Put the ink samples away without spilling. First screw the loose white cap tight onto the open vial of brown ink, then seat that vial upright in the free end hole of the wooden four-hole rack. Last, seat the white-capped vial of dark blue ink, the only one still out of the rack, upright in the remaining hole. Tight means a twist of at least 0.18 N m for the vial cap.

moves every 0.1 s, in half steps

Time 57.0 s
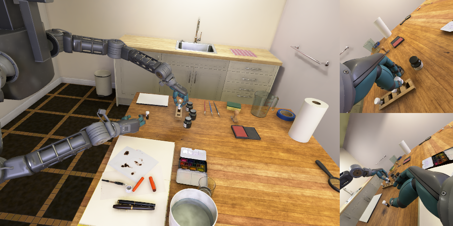C533 R471642449505527596600500495035t515521624i523571625m507572625r490540566e366645360 L528654508504600505401503512011t515466624i525443625m506438625r490457555e427594559

L501512502
L500514500
L500514500
L500512500
L501512502
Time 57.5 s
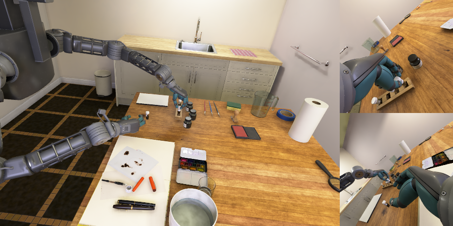C533 R471642449505527596600500495035t515521624i523571625m507572625r490540566e366645360 L528658508504600505401503512011t515466624i525443625m506438625r490457555e427595559

L500512500
L500512500
L500512500
L500512500
L500512500
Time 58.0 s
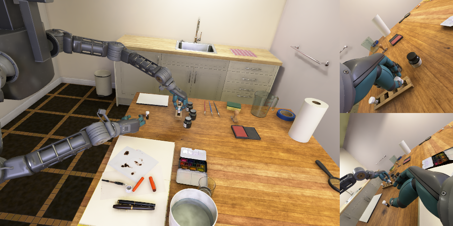C533 R471642449505527596600500495035t515521624i523571625m507572625r490540566e366645360 L528660508504600505401503512011t515466624i525443625m506438625r490457555e427597558

L499512498
L499512498
L500512500
L500512500
L500510500
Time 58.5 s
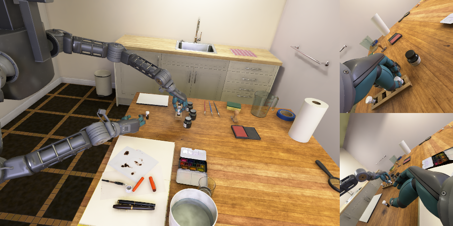C533 R471642449505527596600500495035t515521624i523571625m507572625r490540566e366645360 L528664508504600505401503512011t515466624i525443625m506438625r490457555e427598558

L500500500
hold
hold
hold
hold
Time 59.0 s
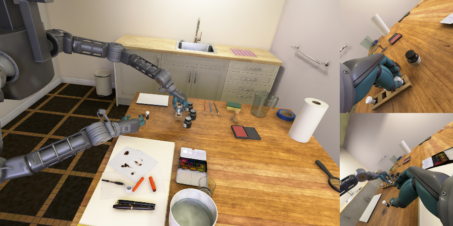C533 R471642449505527596600500495035t515521624i523571625m507572625r490540566e366645360 L528663508504600505401503512011t515467624i524443625m506439625r490457555e427598557

hold
Lt501488496i499504499m500508497
Lt500496499i499501500m500503499
Lt500501500i500499500m500499500
Lt500503500i500497500m500497500
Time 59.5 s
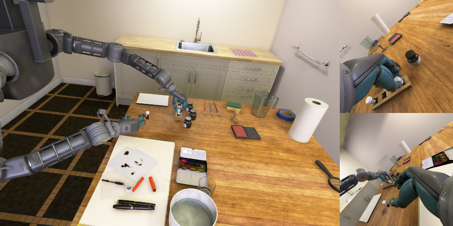C533 R471642449505527596600500495035t515521624i523571625m507572625r490540566e366645360 L528663508504600505401503512013t515468625i524442625m506438625r490457555e427598557

Lt500505500i500495500m500495500
Lt500510500i501488500m500490500r500502505
Lt500507500i500489500m500492500r500501506
Li499493500m500496500r500500507
Lm500501500r500501506
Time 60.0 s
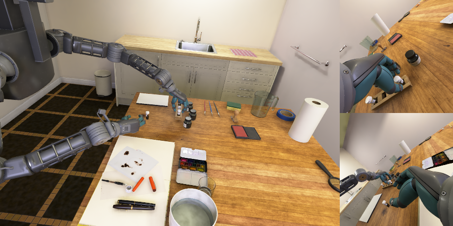C533 R471642449505527596600500495035t515521624i523571625m507572625r490540566e366645360 L528664508504600505401503512033t515477624i524430625m506428625r490458561e427598557

Li499500500
Lr500501503
hold
hold
hold
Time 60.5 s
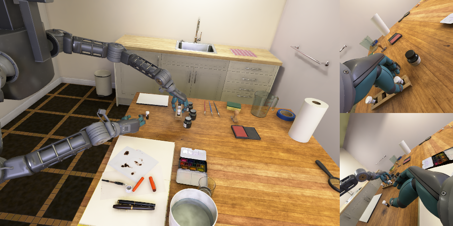C533 R471642449505527596600500495035t515521624i523571625m507572625r490540566e366645360 L528664508504600505401503512033t515477624i523429625m506429625r490459566e427598557

L500498500
L500492500
L499482498
L493470498498500501500
L485462499496500501500
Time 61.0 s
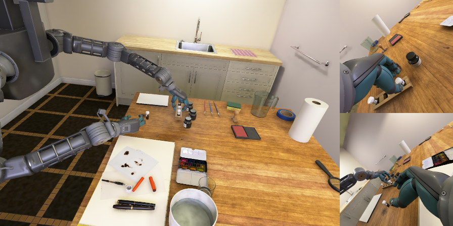C533 R471642449505527596600500495035t515521624i523571625m507572625r490540566e366645360 L528660508504600505401503512033t515477624i523429625m506429625r490459566e426597559

L466460499494500502500
L446464496491502503500
L421472494486502503500
L406482491482502504500e457492581
L394488489480504505500
